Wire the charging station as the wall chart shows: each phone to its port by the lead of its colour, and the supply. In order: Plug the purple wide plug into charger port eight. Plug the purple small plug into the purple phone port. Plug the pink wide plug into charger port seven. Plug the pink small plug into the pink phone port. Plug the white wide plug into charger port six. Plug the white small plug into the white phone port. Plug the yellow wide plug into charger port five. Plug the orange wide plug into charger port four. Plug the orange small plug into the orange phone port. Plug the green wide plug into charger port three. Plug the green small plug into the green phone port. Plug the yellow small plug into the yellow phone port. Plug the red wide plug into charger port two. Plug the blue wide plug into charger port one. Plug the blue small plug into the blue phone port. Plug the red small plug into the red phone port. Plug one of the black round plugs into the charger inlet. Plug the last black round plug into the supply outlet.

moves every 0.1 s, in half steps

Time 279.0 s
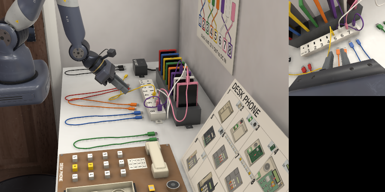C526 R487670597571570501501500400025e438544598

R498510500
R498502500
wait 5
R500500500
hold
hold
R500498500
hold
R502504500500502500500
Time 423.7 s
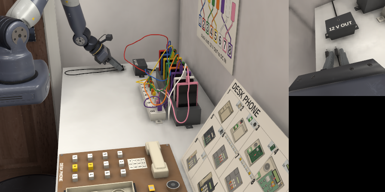C526 R476683686570571513518500402021e424559664

hold
R498498500500500500479
hold
hold
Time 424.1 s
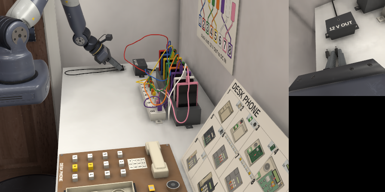C526 R476683686570571513518500402010e424559665

hold
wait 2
R500484498
R498468500500498502500
R498452500500488506500
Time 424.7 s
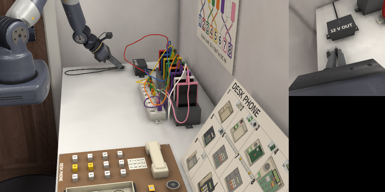C526 R475680686569571513519500402010e422556663

R502444498498478510500
R506450496497468516500
R508462496497460520500
R510472496497460518500
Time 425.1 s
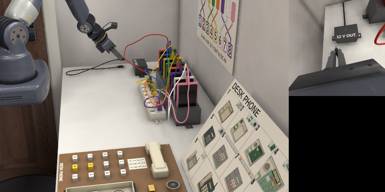C526 R476670686556578526540501409010e422545649

R510478496495464514500
R512482495493464514500
R514482495493466512500
R514484495490464510500
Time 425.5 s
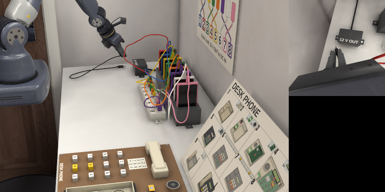C526 R479666685539585535563502422010e424541640

R516484497486462511500
R522484497483458513500
R526486497479454513500
R528488495476450511500
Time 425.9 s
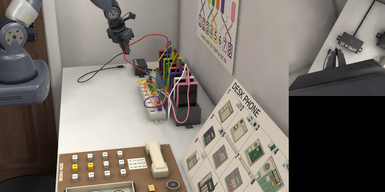C526 R484663685520592532584501446010e428542637

R530490497474448511500
R532490497472448509500
R532492493468450507500
R533492484464452506500
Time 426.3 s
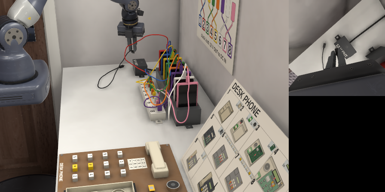C526 R491661684503599516598500482010e434548640

R535494476462456504500
R532496455456466500500
R529500437452474496500
R523502429452482496500
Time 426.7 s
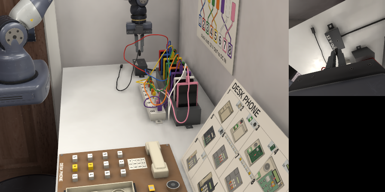C526 R499660675502599484599500510010e439555645

R517506429456488494500
R511510433458492494500
R507512440460498494500
R506514446460500492500
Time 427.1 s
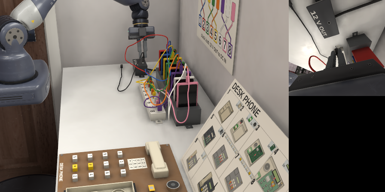C526 R502662661507589454599501516010e441561649

R506516450462500492500
R506518450466500494500
R506520450472500495500
R504518454482500497500
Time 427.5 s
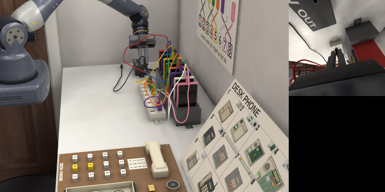C526 R504666651511574433599500516010e445568652

R504514462492500498500
R503508474
R499506482
hold
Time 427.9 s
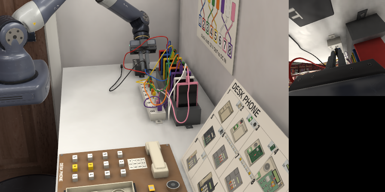C526 R505669645511571431599500516010e446569651

R500498496500500500500
hold
hold
hold
R498498496
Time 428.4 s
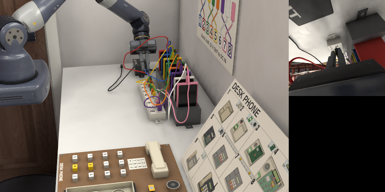C526 R505669645511571430599500516010e447569651

R500498492
R501498488
R503498488
R503498488
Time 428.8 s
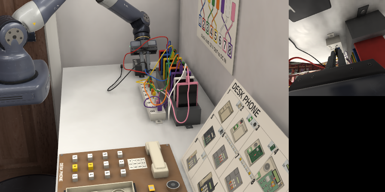C526 R505669643511571430599500516010e447569650

R503498488
R501500486
R501500486
R501498488
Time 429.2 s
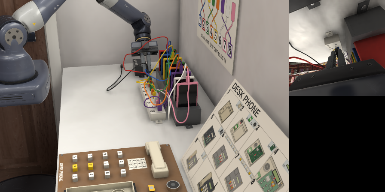C526 R506669640511571430599500516010e448569649

R501500488
R502502490
R502506492
R500508494
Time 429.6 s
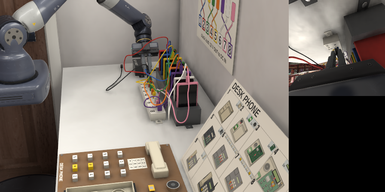C526 R507670639511571430599500516010e448569648

R500508496
R498510498
R498510498
R498510498
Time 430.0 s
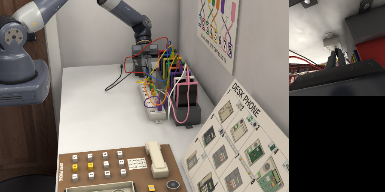C526 R507672639511571430599500516010e449571648

R500514496
R500514496500498500500
R500516496
R500520496
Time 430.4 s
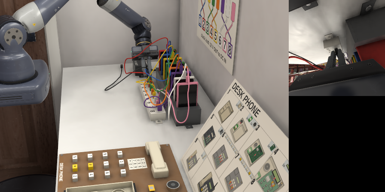C526 R507674639512570429599500516010e449572649

R500522496
R500518496
R500500498500500500500
R500500496502500500500
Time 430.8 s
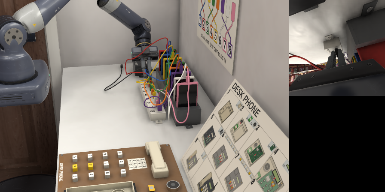C526 R507674639512569429599500516010e450573649

R500500496504500500500
hold
hold
hold
R500500496500500500510
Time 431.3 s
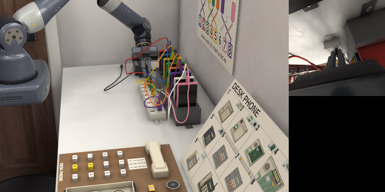C526 R507674639512570430599500516010e450572649

R500500498
hold
hold
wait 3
R496488506
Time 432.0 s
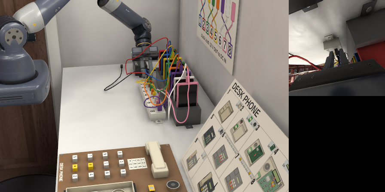C526 R507674639511570429599500516020e450572649

R493478514
R489460533502500500500
R486446549506500500500
R481444569518502503500
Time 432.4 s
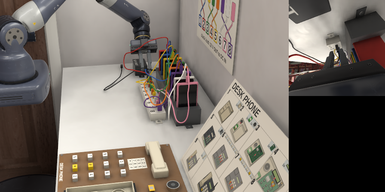C526 R505666646512571431599500516020e446568651

R479452577532504505500
R479468577544506506500
R481482569552506508504
R483490561554508508500
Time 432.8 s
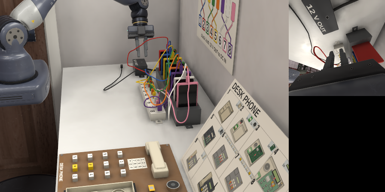C526 R501659662506589455599500513022e440559648

R481492559556510505500
R477494559556510503500
R473494559554510504500
R470494555554514502500
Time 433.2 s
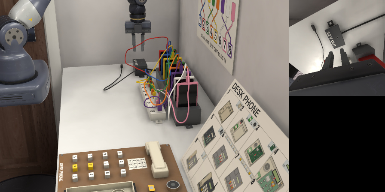C526 R496658676501600493600500505024e437552642

R470496551554518500500
R470498545554518500500
R470502541554520498500
R470508535548520496500
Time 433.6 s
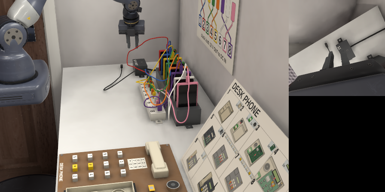C526 R489658687503595532600500492024e433546636

R469512529542518494500
R473516521536516494500
R475516515530514495500
R474518511526512495500
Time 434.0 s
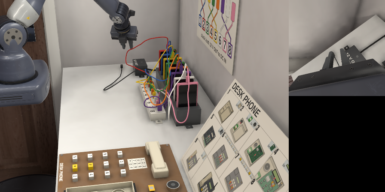C526 R484661692511584554598500481024e432545635

R474520509522510495500
R478520505518508495500
R478520505514508497500
R480518503512506497500
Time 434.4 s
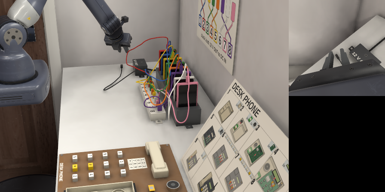C526 R478666695518574565596500473024e434547637

R484516503508504498500
R488512501504502498500
R492506500
R494502498502500500500
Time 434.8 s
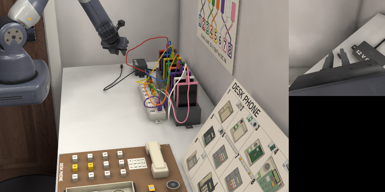C526 R476669695520571567596499471024e436549639

R498500498
hold
hold
hold
R500506498500498500500
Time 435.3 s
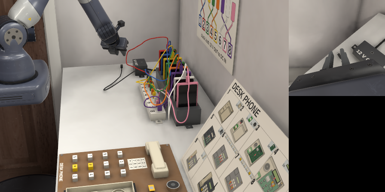C526 R476669695520571568596500471024e436549639

R500516498500492500500
R502522500500482500500
R502526500500476498500
R500532498500472500500
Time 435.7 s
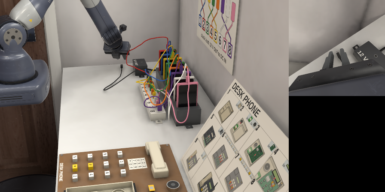C526 R476675695511571570599499485024e441554639

R498532498500472500500
R500530498500476500500
R498528498500482500500
R498526498500490500500
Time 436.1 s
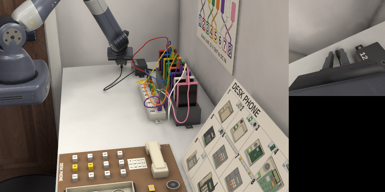C526 R476682695499571571600500502024e447561640

R498520498
R500514498
R500508498
hold
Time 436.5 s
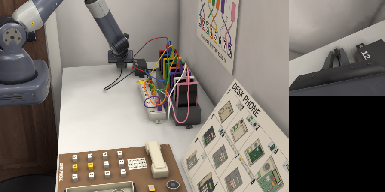C526 R476684695499571571600500502024e449564640

R498500498500500500500
R498500498500500500476
hold
hold
hold
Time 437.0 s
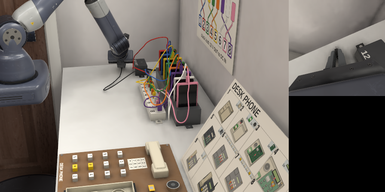C526 R476684695498571571600500502010e449564640

hold
hold
R492488496
R482474495498498498500
R474456493492492490500
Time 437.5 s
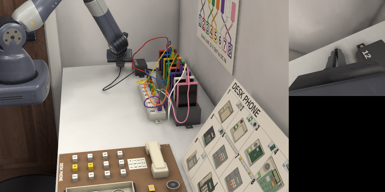C526 R474682695499571570600499503010e447561640

R468448491483484485500
R469452489473476475500
R475464489465470470500
R479468489463468468500
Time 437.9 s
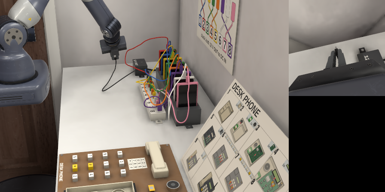C526 R468673693501583556597485521010e435549640

R485470489465468468500
R489470488467470471500
R493470488469472471500
R499470486471474471500
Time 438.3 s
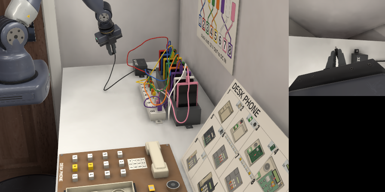C526 R466667691510592537585473545010e423541641

R505470486469474471500
R511468485467472471500
R519466485467470469500
R525466485464468466500
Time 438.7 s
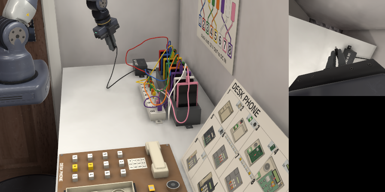C526 R469659688527595516564470571010e415537641

R531470485462468466500
R539480482462466464500
R541494482462468466500
R539506484462468466500
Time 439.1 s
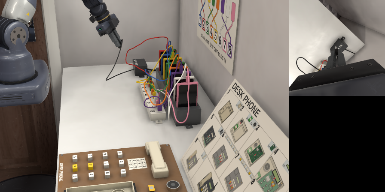C526 R476655685549587500537479591010e413538644

R539514486464468466500
R540520488469470469500
R540524490473476475500
R540528492483484483500
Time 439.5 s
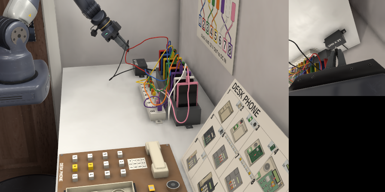C526 R485659683567574493513497599010e417544652

R538528492492492490500
R528522493
R516514495
R508506498
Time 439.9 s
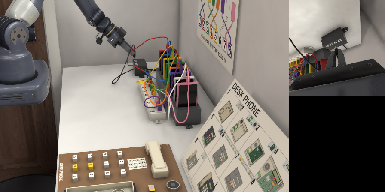C526 R492664683571570493510500600010e423549655

hold
hold
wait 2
R502498496
R506498496
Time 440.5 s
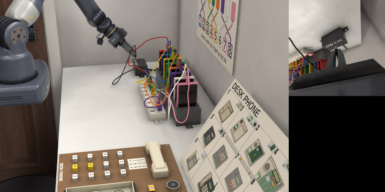C526 R492665682571571493510500600010e423550655

R510498498
R510500498
R510500496
R510498496
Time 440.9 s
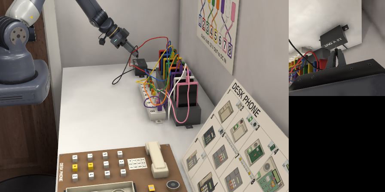C526 R495665682571571493510500600010e424550655

R510498498
R510498498
R510498496
R510498496
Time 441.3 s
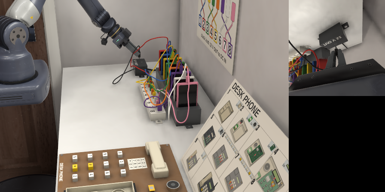C526 R497665682571571493510500600010e425551654

R510500498
R510502498
R508504498
R504506498
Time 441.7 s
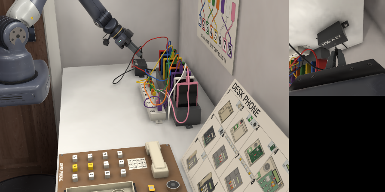C526 R499666682571571493510500600010e427552654

R502508496
R502510496
R500510498
R498508498
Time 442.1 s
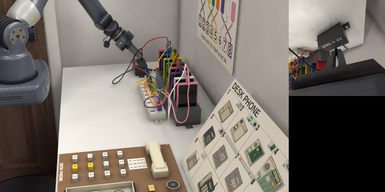C526 R500668682571571493510500600010e428553655

R498508498
R500510498
R500512498
R500514498
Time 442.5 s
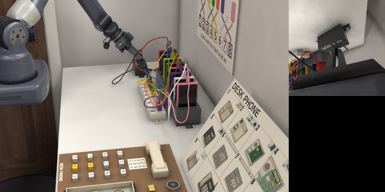C526 R499669682571570493510500600010e429555656

R500516498
R500520498
R500520498
hold
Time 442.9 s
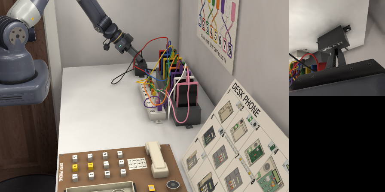C526 R499671682572570493510500600010e429556657

R500500498500500502500
hold
hold
hold
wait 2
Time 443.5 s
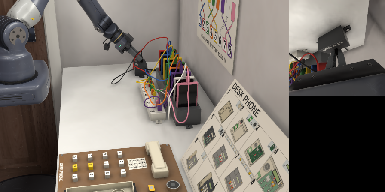C526 R499671682571570493510500600010e429556657

R500500498502500502510
R500500498500500500500
R500498496
hold
hold
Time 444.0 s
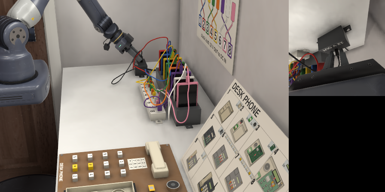C526 R499671682571570493510500600020e429556657

hold
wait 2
R492492498
R484484501
R470468501
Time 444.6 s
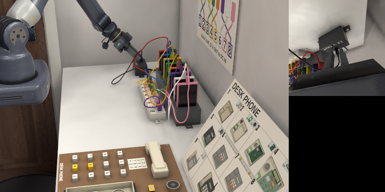C526 R497669682571570493510500599020e428554656

R460454500
R452440496
R448428492
R449422486
